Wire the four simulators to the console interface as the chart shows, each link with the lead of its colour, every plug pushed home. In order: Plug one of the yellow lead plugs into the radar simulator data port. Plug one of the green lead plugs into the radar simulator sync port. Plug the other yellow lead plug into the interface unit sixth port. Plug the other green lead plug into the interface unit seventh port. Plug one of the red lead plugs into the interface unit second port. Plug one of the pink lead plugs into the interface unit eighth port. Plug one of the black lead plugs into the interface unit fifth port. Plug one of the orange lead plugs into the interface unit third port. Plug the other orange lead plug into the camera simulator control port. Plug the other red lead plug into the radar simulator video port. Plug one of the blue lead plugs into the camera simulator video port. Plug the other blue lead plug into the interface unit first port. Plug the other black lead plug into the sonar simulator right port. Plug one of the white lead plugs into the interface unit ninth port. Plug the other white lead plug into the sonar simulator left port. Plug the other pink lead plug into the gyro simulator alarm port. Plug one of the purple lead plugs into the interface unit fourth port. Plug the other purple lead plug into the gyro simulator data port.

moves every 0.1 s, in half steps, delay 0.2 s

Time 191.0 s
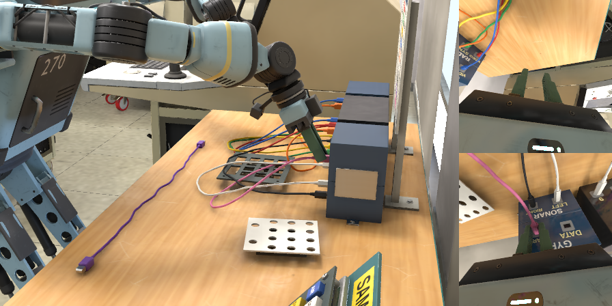C519 R548604543548587488524500597015e454538517 L514590686538587532435500576030e459530735

R484484502 L454524435502478499500
R470464506500502500503 L443528424502472499500
R450454513 L439530417500468500500e575498414
R432454516499502498500 L437532415498468501500e570504405
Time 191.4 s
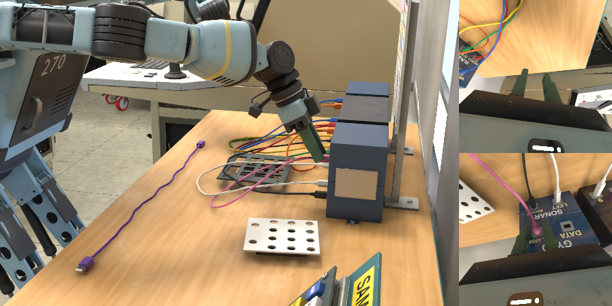C519 R545600543547587488525500597030e453534514 L505594673532586539424500565030e471529724

R417462499499508498500 L437534415500468500500e565514400
R410476478500516500500 L437534415500468500500e558512396
R414486456501522502500 L437534415498468501500e547504388
R420494438501528502503 L440538421498470501500e537516395
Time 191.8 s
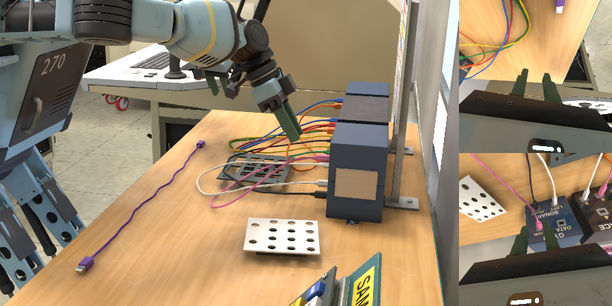C519 R530592544548587485529500596030e445525502 L493601657523586545412500547030e486531701

R422498429500530500500 L454558442500476500500
R423500427500530500500 L469574469500482500500
R426498428501532502500 L486570493498490501500
R423500427499532502500e447488454 L498554507
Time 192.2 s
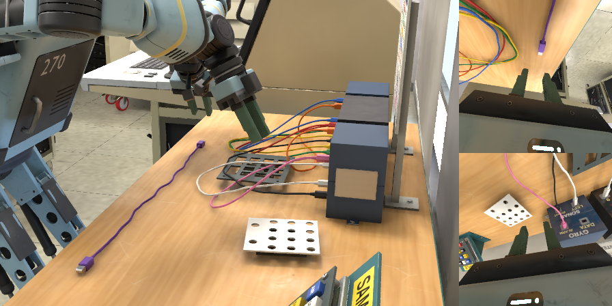C519 R512591531544586476548499588033e435523489 L482611642514586549404500528030e491538683

R423498427499530502500 L502528508
R425498427501532502500
R425500425500532500500
R425500427500530500500 L500500500
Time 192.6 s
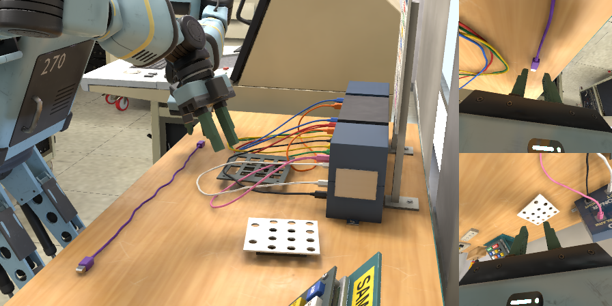C519 R495590515537587467567500574033e422521479 L481621643513586549403500525030e491543683

R424498429501530502500
R424498429499532502500
R425498427498532501500e428510469
R427498428500530500500e425512474
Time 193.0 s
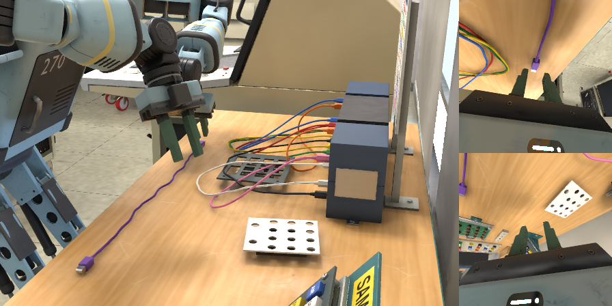C519 R479590500528587459582500557033e406524470 L481621643513587549403500526030e491543683

R434498437500526500500e428514477
R443500449501522502500e442514484
R468500471501514502500
hold
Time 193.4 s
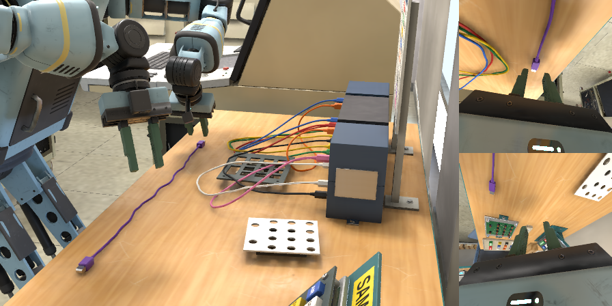C519 R463589485519587454593500538033e390527465 L481621643513587548403500526030e491542683

hold
hold
hold
hold
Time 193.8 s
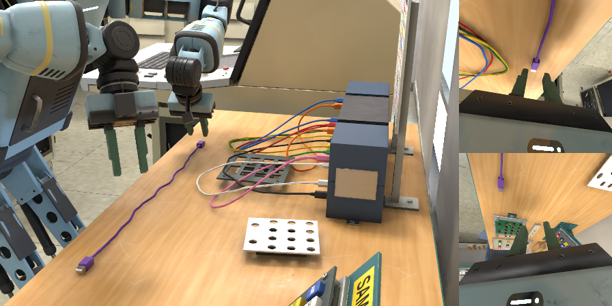C519 R461589483517587453594500534033e389527465 L481621643513587549403500526030e491542683

L503516503
L506534507500498500497
L506540509
L506536507
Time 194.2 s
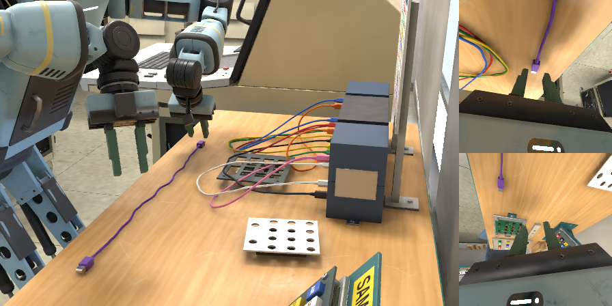C519 R461589483517587453594500534033e389527465 L481624643512586549403500525030e491544683

L503522503
hold
hold
L500500500500500500472
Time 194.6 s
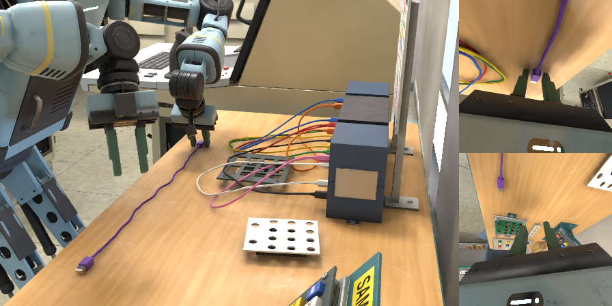C519 R461589483517587453594500534033e389527465 L482629644512586549403500525027e490547684

hold
hold
hold
hold
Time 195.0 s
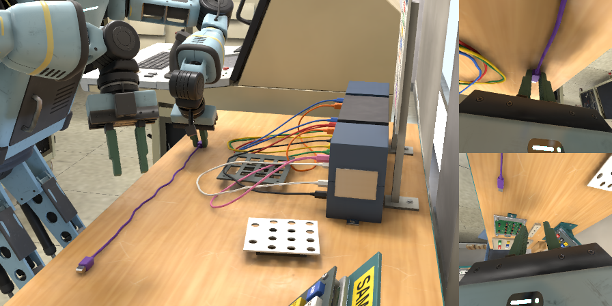C519 R461589483517587453594500534033e389527465 L482629644512586549403500525015e490547683

hold
L501476498500502500500
L504450493500504500500
L509426485500508500500
L515412478500512500500
L521412468500522500500
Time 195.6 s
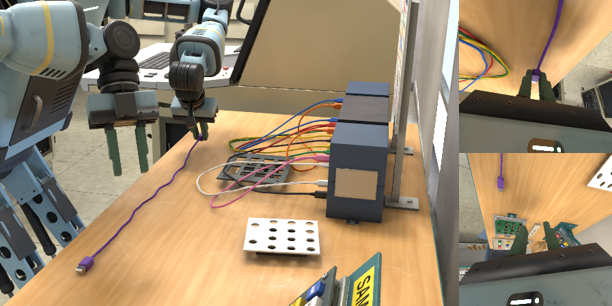C519 R461589483517587453594500534033e389527465 L483617642515587548404500529015e491541684

L524420459502530499500e505440472
L529434453502534499500e503430462
L529446453500534500500e498434468
L529452453500534500500
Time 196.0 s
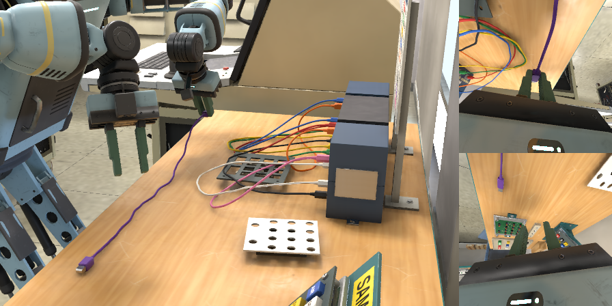C519 R461590483516587453594501534033e389528465 L488602634524586545412500547015e491528679

L528458456500536500500
L532460456500536500500
L534466456500534500500
L534470458500534500500
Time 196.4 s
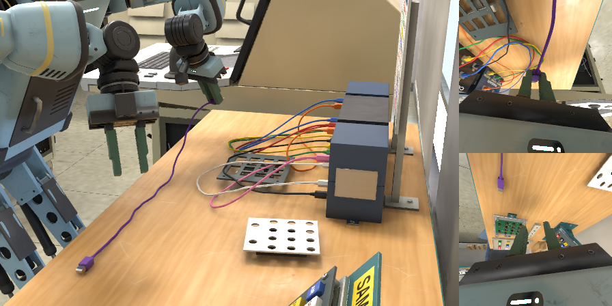C519 R461589483517587453594500534033e389528465 L495592624535586537428500569015e491520674

L535474460500536500500
L539478461500536500500
L541484460500536500500
L541488460498536501500
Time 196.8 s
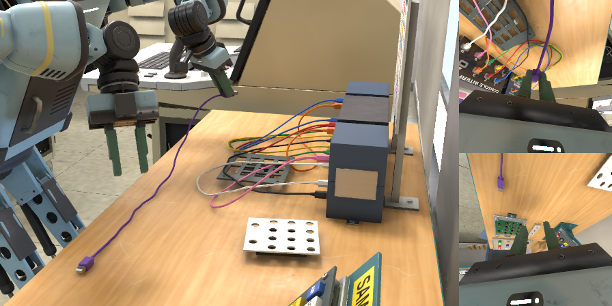C519 R461589483517587453594500534033e389528465 L503587615543586527449499586015e490516672

L544492462498534499500
L547496465499534498500e502514501
L547500465500536500500e503512503
Re500494500 L551504464500536500500e502510501
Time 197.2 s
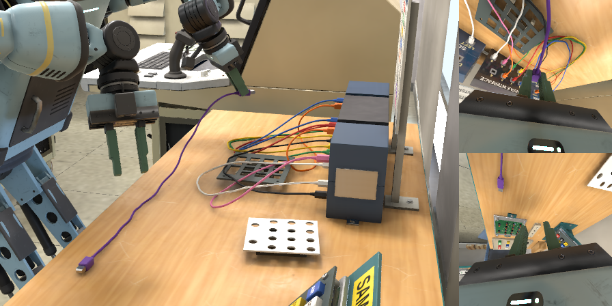C519 R461589483517587453594500534033e389528465 L512585607548586514473500596015e490517672

L553508465500536500500
L555514465498536501500
L559524466498534501500
L566536468499532498500
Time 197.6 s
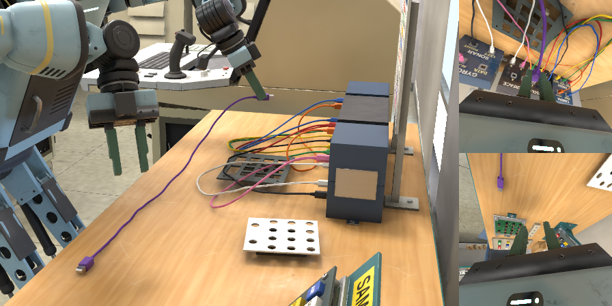C519 R461589483517587453594500534033e389527465 L524586599550587500501500600015e491520672

L569550472499528498500
L568552476499522498500
L563548481499514498500
L556540483498508501500
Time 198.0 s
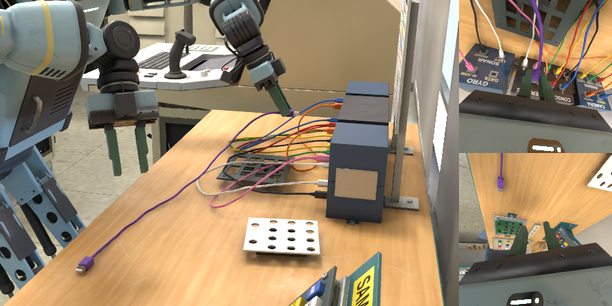C519 R461589483517587453594500534033e389527465 L539596592549586490521499598015e492528669

L552534486
L546528488
L537524490
L521512494
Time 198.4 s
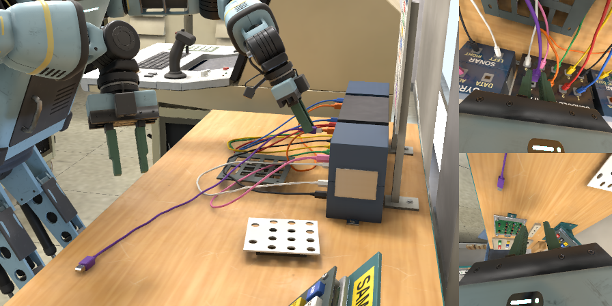C519 R461589483517587453594500534033e389527465 L552604589549586487525500597015e492536662

hold
hold
hold
L506502500
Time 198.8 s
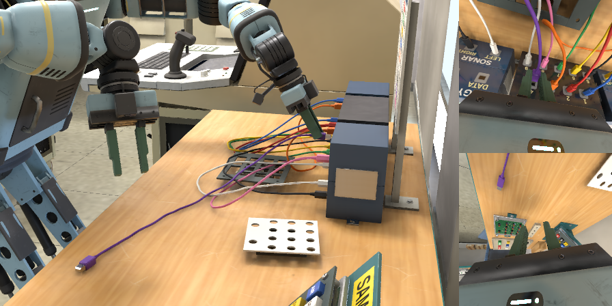C519 R461589483517587453594500534033e389527465 L554605589549586487525500597015e492537660

L514502498499502498500
L515500496
L514500496
L512500497
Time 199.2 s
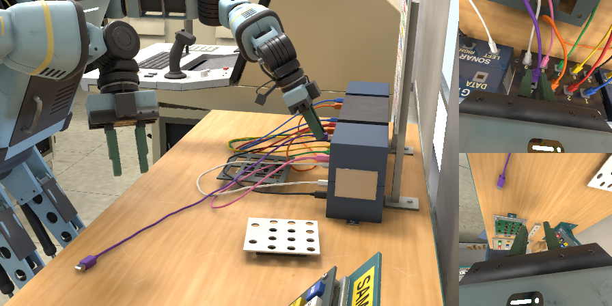C519 R461589483517587453594500534033e389527465 L556605588550586487526500597015e492538659

L512500497
L512500497
L512502497
L515502496
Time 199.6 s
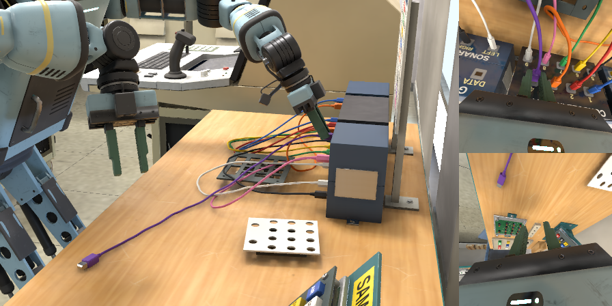C519 R461589483517587453594500534033e389527465 L558605588549586487526500597015e492539657

L521502494
L524502496500500500500
L528502495
hold
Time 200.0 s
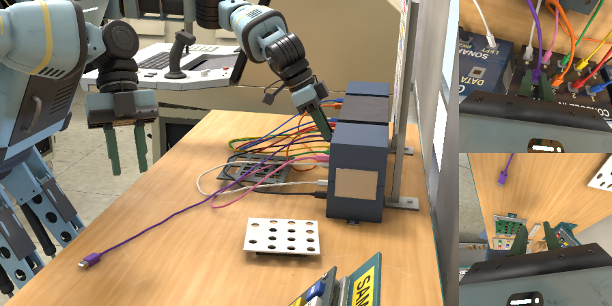C519 R460589483517587453594500534033e389527465 L561605587549586487526500597015e491540654

hold
L508502500
L499502502
L496502501
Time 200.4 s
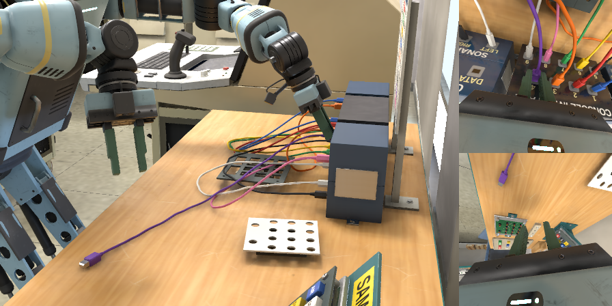C519 R460589483517587453594500534033e389527465 L561605587549587487525500597015e491540654

hold
hold
hold
R494506502500510500500 L498502501501500502511
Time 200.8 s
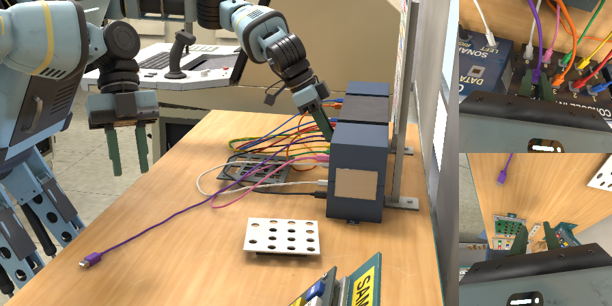C519 R461589483517587453594500534033e389527465 L561605587550586487526500597015e491539655

R487514505500520500500 L494498502501500502512
R484520508499526498500 L485482504
R482522509498530499500 L471462508500500500503
R480522511500534500500 L448454514
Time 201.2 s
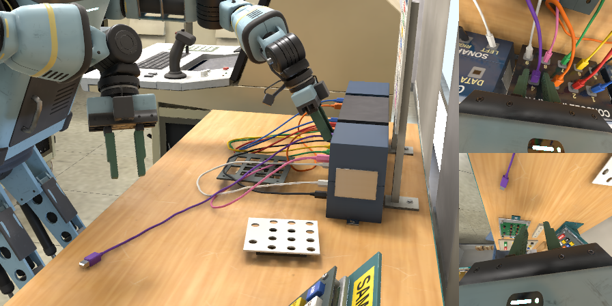C519 R458592484511587452598500522033e392527466 L559604587549586487526500597027e492538657

R478522512500534500500 L432454524502498499500
R478522510500532500500 L429462545502492501500e499454560
R480522509500532500500e522502505 L435476567501484502500e495458567
R480524509500534500500e525500508 L448486586501476502500
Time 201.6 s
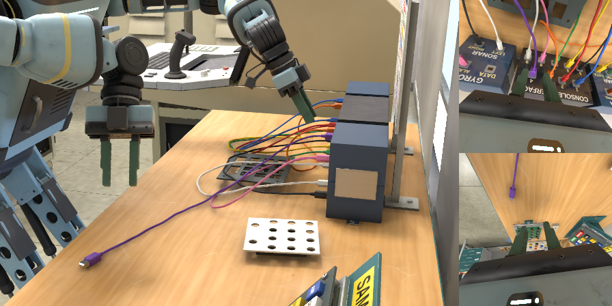C519 R453598486497587450600500493033e397529467 L544593595550586489522500598030e492529669

R482522511500534500500e520504505 L461492597501472502503
R480524511500532500500 L467498604501470502500
R480524509500532500500 L470498605502470501500
R479528507500534500500 L471496605502470499500
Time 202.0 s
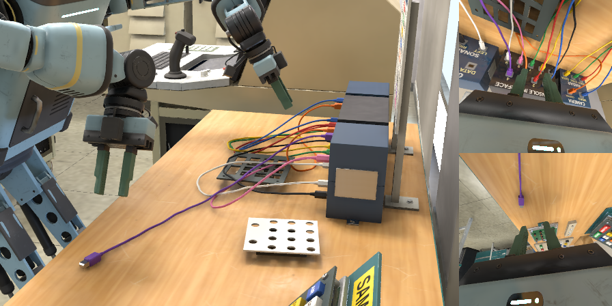C519 R449603489484586452595499468033e401530468 L535592616550586499501500600033e490524685

R479538506502532499500 L471498605500468500500
R479556499502524499500 L471498605501468502500
R481568490500518500500 L471496603502470499500
R485562489 L471496603502470499500e463498572
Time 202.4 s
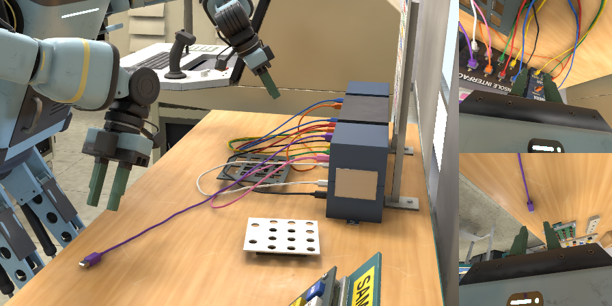C519 R445611489475587456587499450033e403534468 L529591636549586509481500598033e484523702

R492544492500502500500 L471498605501468502500e459498571
R497524495 L470496605501468502500
L469498603502470499500
L471496603502470499500
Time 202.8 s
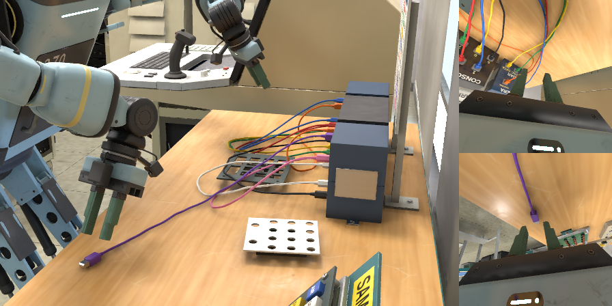C519 R443621487473586457584500446033e404538468 L522590659545587521459500591033e475524718

L470496601500470500500
L474498591500472500500
L478498576502478499500
L486498543502488501500
